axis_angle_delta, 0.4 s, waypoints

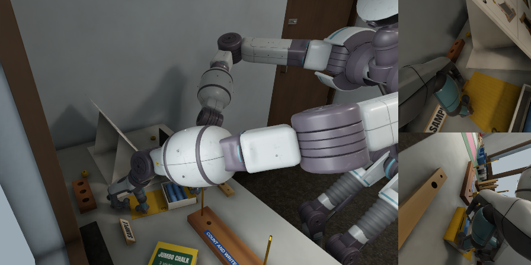R 738 -51 823, 61 7 -79, -11 99 0, 38, tips 22 18 143, 22 98 145, 8 54 93. L 949 -13 781, -5 3 -100, -89 46 6, 25, tips 24 -26 133, 25 -90 135, 9 -55 92. Base. Camera 874 630 1400, -21 -86 -46, -97 23 2

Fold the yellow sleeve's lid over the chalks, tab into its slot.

right position: 0.0 -0.1 -0.8; rotation: 0.89 0.46 -0.01 0.8; gripper: 4.0; thumb: 0.6 -0.3 0.1; index: 0.0 0.0 0.0; middle: 0.0 0.0 0.1
left position: -0.6 0.0 -0.3; rotation: 0.14 0.10 0.99 1.5; gripper: 2.6; index: 0.0 0.1 0.1; middle: 0.0 0.0 0.0
